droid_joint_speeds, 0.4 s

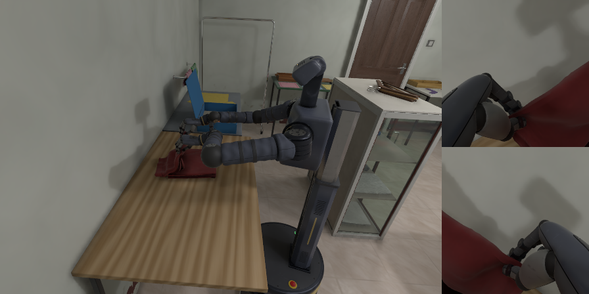R joints 54 32 -56 85 32 -30 30, 720 -88 945, 50 28 -82, 74 36 57, 3, tips 19 32 124, 21 50 126, 7 50 125, -13 47 122, -28 49 109. L joints 81 25 -101 100 8 -87 105, 652 86 944, 55 12 -83, -79 -23 -56, 2, tips 16 -35 125, 21 -52 126, 6 -52 126, -13 -48 122, -27 -49 109. Torso joints 670. Base. Camera 123 1089 1607, 25 -83 -50, -95 -30 4

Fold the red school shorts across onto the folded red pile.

[-0.31, 0.12, 0.14, 0.24, -0.27, 0.10, 0.11, 1.00, 0.000, 0.000, 0.000, 0.000, 0.000, 0.000, 0.000, 0.000, 0.000, 0.000, 0.000, 0.000, 0.000, 0.000, 0.000, -0.10, -0.07, -0.13, 0.12, -0.19, -0.21, 0.16, 1.00, 0.000, 0.000, 0.000, 0.000, 0.000, 0.000, 0.000, 0.000, 0.000, 0.000, 0.000, 0.000, 0.000, 0.000, 0.000, 0.001, 0.000, 0.000, 0.000]
